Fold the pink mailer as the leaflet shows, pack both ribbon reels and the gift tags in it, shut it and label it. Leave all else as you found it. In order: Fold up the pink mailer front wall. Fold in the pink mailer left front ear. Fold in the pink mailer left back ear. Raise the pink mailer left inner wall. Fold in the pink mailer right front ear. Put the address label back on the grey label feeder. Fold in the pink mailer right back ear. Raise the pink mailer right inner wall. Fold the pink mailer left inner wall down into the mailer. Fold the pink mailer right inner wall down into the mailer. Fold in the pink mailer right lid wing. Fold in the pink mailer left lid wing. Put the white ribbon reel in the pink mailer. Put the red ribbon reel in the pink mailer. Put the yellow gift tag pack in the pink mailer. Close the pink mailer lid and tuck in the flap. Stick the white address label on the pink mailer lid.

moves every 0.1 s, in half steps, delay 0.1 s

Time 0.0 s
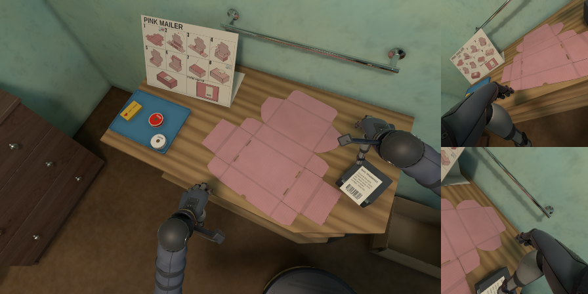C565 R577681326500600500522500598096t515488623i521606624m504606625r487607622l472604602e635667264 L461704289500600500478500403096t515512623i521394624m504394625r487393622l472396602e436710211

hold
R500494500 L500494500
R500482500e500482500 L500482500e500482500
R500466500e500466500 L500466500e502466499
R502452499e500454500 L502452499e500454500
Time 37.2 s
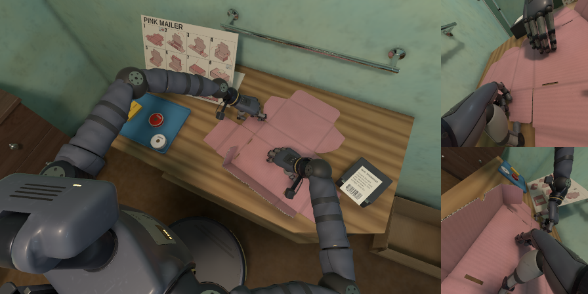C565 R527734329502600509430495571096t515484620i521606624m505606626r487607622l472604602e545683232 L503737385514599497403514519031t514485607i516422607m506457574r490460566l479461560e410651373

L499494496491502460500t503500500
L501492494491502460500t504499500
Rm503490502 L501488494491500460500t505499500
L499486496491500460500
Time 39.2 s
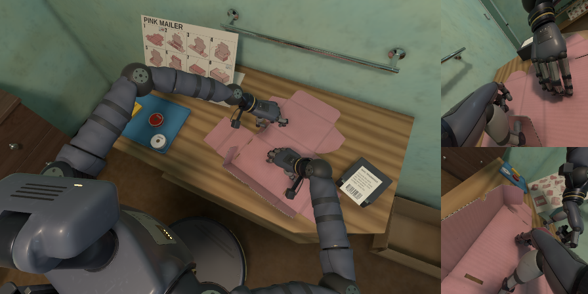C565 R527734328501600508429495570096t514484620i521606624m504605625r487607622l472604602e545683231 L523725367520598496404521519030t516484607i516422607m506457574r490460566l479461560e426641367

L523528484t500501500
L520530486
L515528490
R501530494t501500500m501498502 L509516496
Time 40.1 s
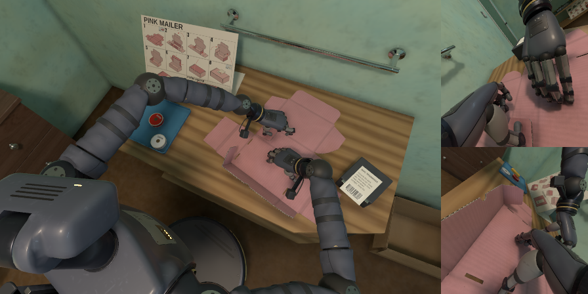C565 R527734328501600508429495570096t514484620i521606624m504605625r487607622l472604602e545683231 L528731362521598496404521519030t516484607i516422607m506457574r490460566l479461560e430646364

Rm500499502 L494488509
R501530494 L482466520
Rt502500500 L467458533
R499532496m500499502 L454466542
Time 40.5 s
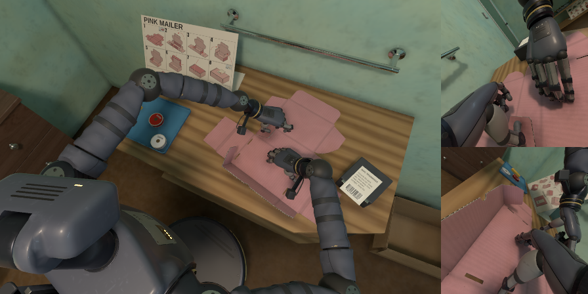C565 R527734328501600509429495570096t514484620i521606624m504606625r487607622l472604602e545683231 L524725366521598496404521518029t516484607i516422607m506457574r490460566l479461560e426641367

R501532494 L452482546
L454496546
Rm500500502 L443498544500504503500
L420492543502510506500
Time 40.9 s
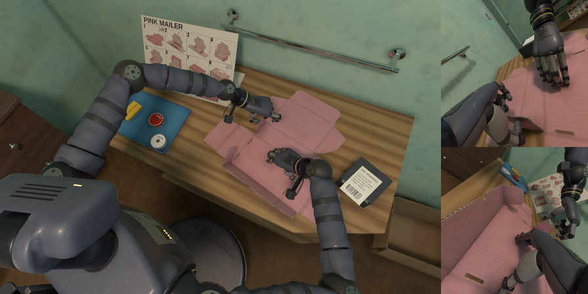C565 R527734328501600509429495570096t515484620i521606624m504606625r487607622l472604602e545683231 L513722375520598496404521520029t516484607i516422607m506457574r490460566l479461560e415638372

L401490537503512508500
L392500524501512509500
L390512511500512510500
L392518502500514510500e415494511
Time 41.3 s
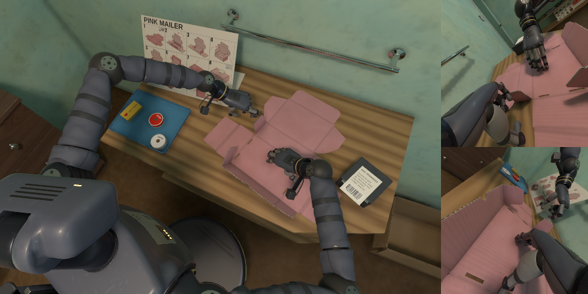C565 R527734328501600509429495570096t515484620i521606624m504606625r487607622l472604602e545683231 L490721380515599496405515528029t516484607i516422607m506457574r490460566l479461560e398633376

L396528497501514509500e414512509
L402540495501512509500e417530507
Rm500500501 L426554495501510509500e442538504
L460568499501510509500
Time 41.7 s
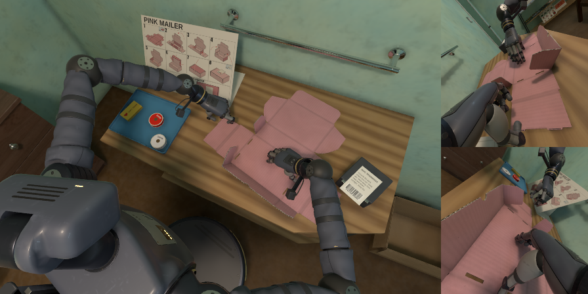C565 R527734328501600509429495570096t515484620i521606624m504606625r487607622l472604602e545684231 L469728378509600497407509536029t516484607i516422607m506457574r490460566l479461560e381638377

L490566500
L506554498
R499530496 L513534494
Rm500500502 L518518487t500501500
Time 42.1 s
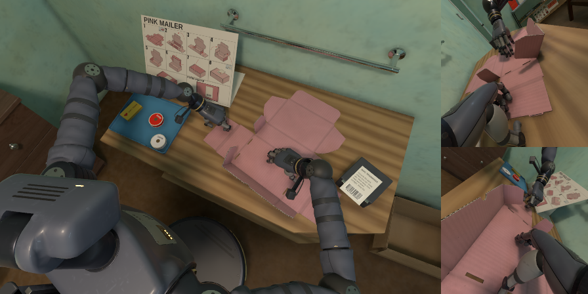C565 R527734328502600508429495570096t515484620i521606624m504606625r487607622l472604602e545684231 L468738378507600497408507539029t516483607i516422607m506457574r490460566l479461560e383644378

L519514485494502492500
L512506489487502478500
L504500495483500468500t502500500
Rm501501502 L502496496482500464500
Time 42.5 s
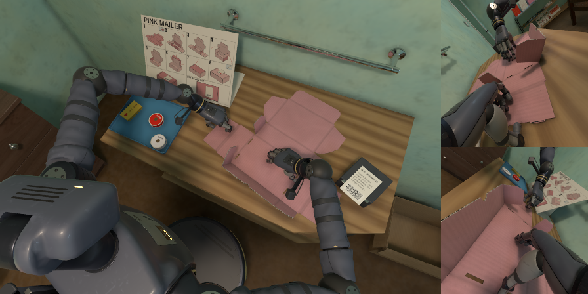C565 R527734328502600509429495570096t515484620i521606624m504606625r487607622l472604602e545684231 L470737376516598493410517539031t514485607i516422607m506457574r490460566l479461560e381648377

L503492498482500464500
L503490498482500464500t504498499
L503488498483500461500t504497499
L502486496483500461500
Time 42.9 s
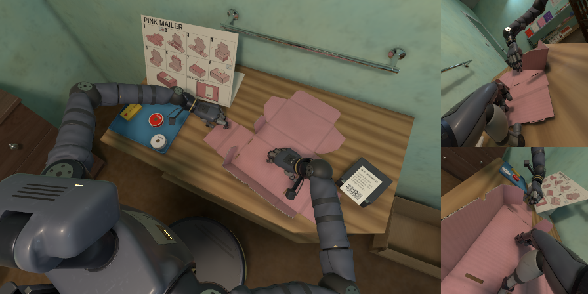C565 R527734328501600509429495570096t515484620i521606624m504606625r487607622l472604602e545684231 L470733376543588482419547535032t515486608i516422607m506457574r490460566l479461560e367664373

Rm500502502 L505482494485500471500t504496499
L513476491
L523468484497500495500
Rt501501500m500503501 L528464478t503496499
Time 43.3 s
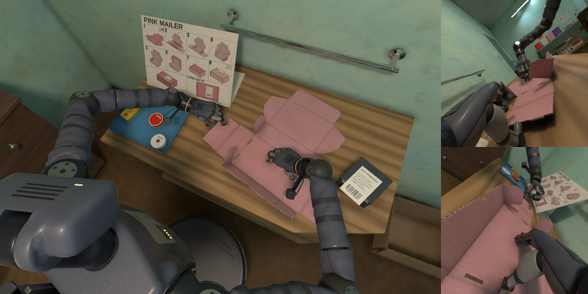C565 R527734328501600509429495570096t515484620i521606624m504605626r487607622l472604602e545684231 L470727376553582478425558532031t516485607i516422607m506457574r490460566l479461560e364667372

L532466473
L537470469
Rm500504501 L528478478499500506500
L509488496504500517500
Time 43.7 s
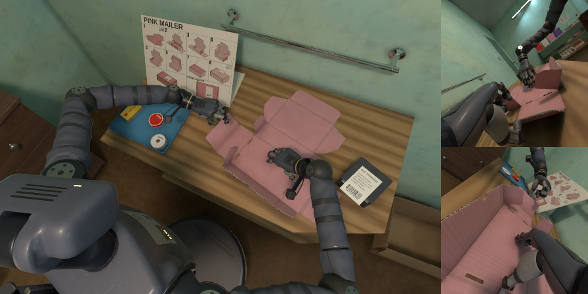C565 R527734328501600509429495570096t515484619i521606624m504606625r487607622l472604602e545684231 L475720372552582478424557533027t517481606i516422607m506457574r490460566l479461560e364663373

L482520520508500521500t502501500
R498530497 L458566544510498522500t499502500
Rt500499500 L460588540508498521500t498502501
L484574519508500521500t498502501
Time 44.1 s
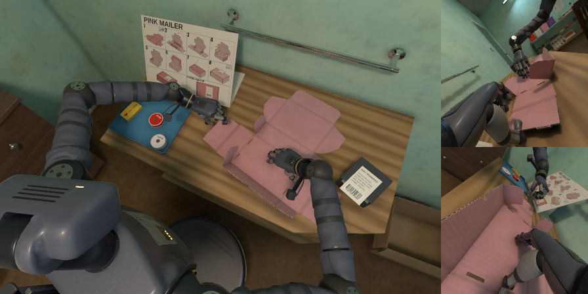C565 R527734328502600509429495570096t515485620i521606624m504607625r487607622l472604602e545684231 L468730378538591483416542536029t517483607i516422607m506457574r490460566l479461560e366660374

Rm500502501 L502544506507500517500
hold
hold
Rt501500500
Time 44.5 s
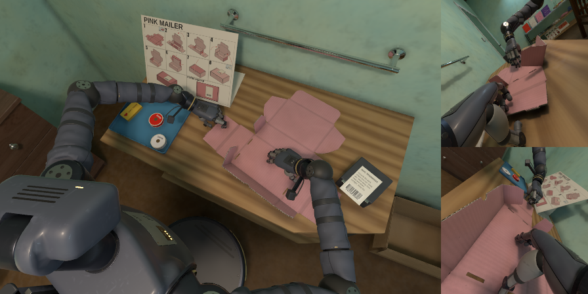C565 R527734328501600509429495570096t514484620i521606624m504607625r487607622l472604602e545684231 L467735378531594487413534537030t517484607i516422607m506457574r490460566l479461560e369659375

L502508503
L516508491t499501499
L535508473
Rm501502501 L537498469494502492500t499500499
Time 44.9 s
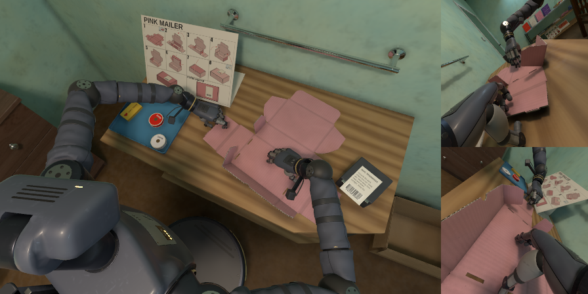C565 R527734328501600509429495570096t514484620i521606624m504606625r487607622l472604602e545684231 L469735377531594487413534537030t516484607i516422607m506457574r490460566l479461560e369659375

Rm501502501 L523480481490502478500
R499530496 L515454490488502469500t500501500
L515432487492506467500t500501500
L527422476498510477500
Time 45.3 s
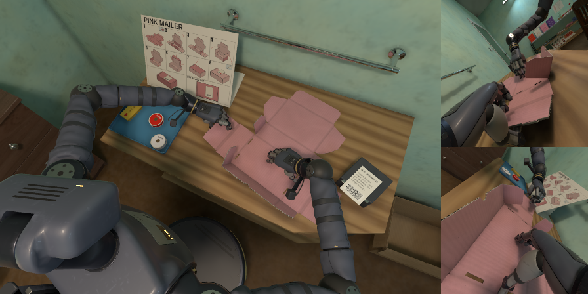C565 R527734328502600508429495570096t515484620i521606624m504607625r487607622l472604602e545684231 L475726371547586480422551537030t515484607i516422607m506457574r490460566l479461560e367664374

L539424465506510491500
L552430456510508500500
R498530497 L558440450511508505500
Rm500501502 L561458448512508504500t501500500
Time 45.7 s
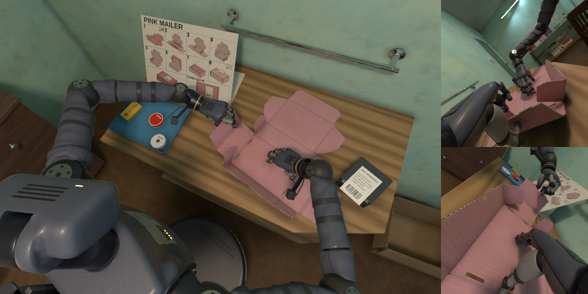C565 R527734328501600508429495570096t515484620i521606624m504607625r487607622l472604602e545684231 L484711362548586483426551545031t515485607i516422607m506457574r490460566l479461560e371656376

Rm500501502 L563480447512508504500t501499500
L554500452512508504500
L544514462512508504500
L528520478509506503500m500501499
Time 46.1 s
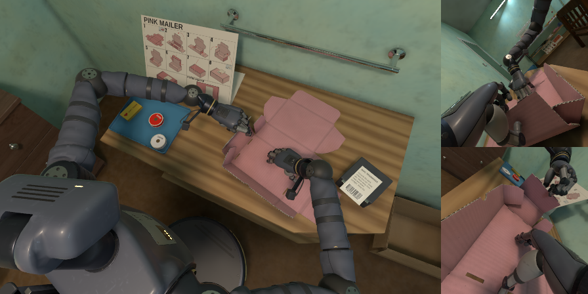C565 R527734328501600509429495570096t515484620i521606624m504607625r487607622l472604602e545684231 L495708352545588488428544554030t516484607i516422607m506456575r490460566l479461560e384649378

L514514492
hold
Rm500500501
hold
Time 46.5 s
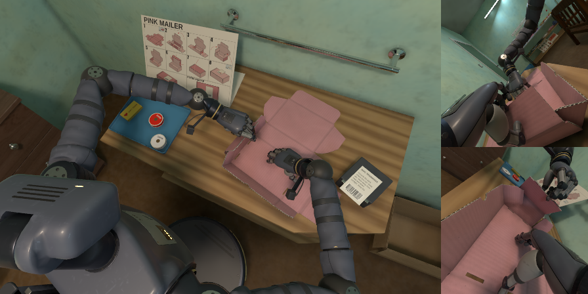C565 R527734328501600509429495570096t515484619i521606624m504607625r487607622l472604602e545684231 L497709351545589490429542556029t516484607i516422607m506457574r490460566l479461560e386648378

L487502516
Rt501500501 L463494538
R498502497m500500502 L446490555
R499460496 L441490558
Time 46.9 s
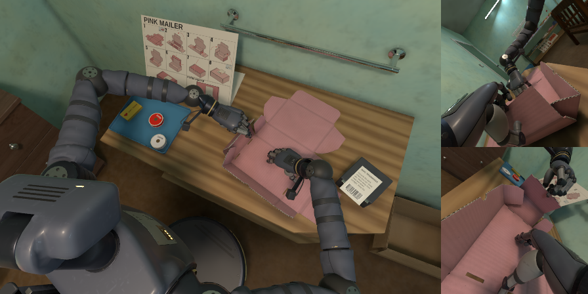C565 R527733328502600507429496570096t515484620i521606624m503607625r487607622l472604602e545684231 L490708357545589490429542556029t516484607i516422607m506457574r490460566l479461560e379648377

R501422494497498500500t501501500 L453476548m501500500
R502398489509498506500t500503502m500499499 L469448529
R499406467519496513500 L484448511
R497420443524496517500t500502502e509478418 L494474502m499500500
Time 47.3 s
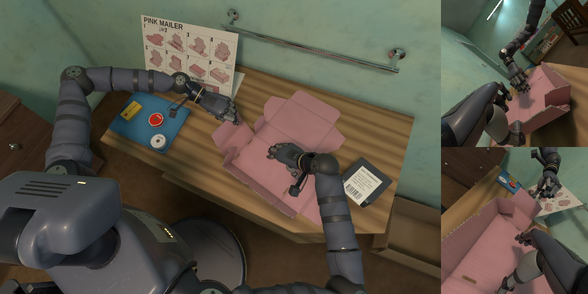C565 R526715325498599513428489569096t516487622i521606624m504606626r487607622l472604602e548678226 L482700364545589489429543555030t516484607i516422607m507457574r490460566l479461560e370644376

R495442426527496521500e500480392
R494458414528496522500e491480379
R492472408528494522500
R492478408527494521500
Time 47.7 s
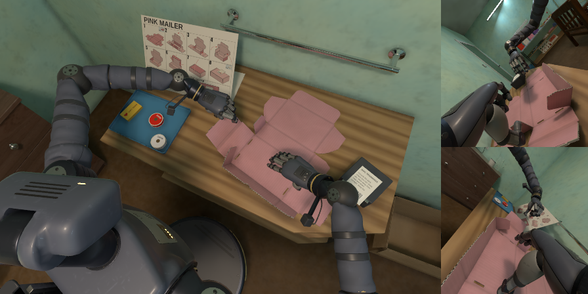C565 R525705308483593532429466562096t515487623i521606624m504606625r487607622l472604602e547673202 L482699364544589489428543555030t516484607i516422607m506457574r490460566l479461560e370644376

R494486436519496513500 L498500501
R498494472509500506500
R498500497502500503500
R500502503
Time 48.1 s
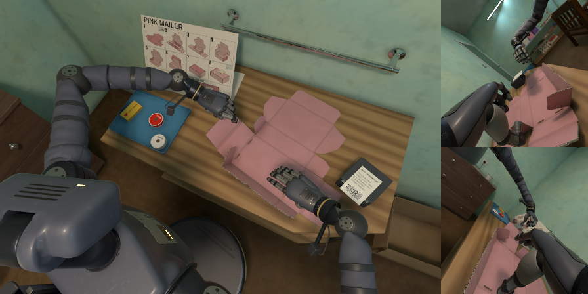C565 R523702300477589540431456557096t516487623i521606624m504606625r487607622l472604602e544670192 L482699364545589489428543555030t516484607i516422607m506457574r490460566l479461560e370644376

R500502500 L502502499
hold
hold
R499502498
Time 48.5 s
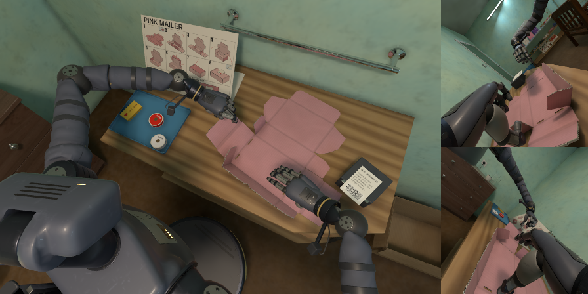C565 R523703300476589540431456557096t516487623i521606624m504606625r487607622l472604602e544670192 L482699364544589489428542555030t516484607i516422607m506457574r490460566l479461560e370644376

hold
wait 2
Lt500501502i500499503m500500502
Lt501505509i500493511m500499513r499500503l500501501
Lt501515515i502482516m499486534r499497528l501502516
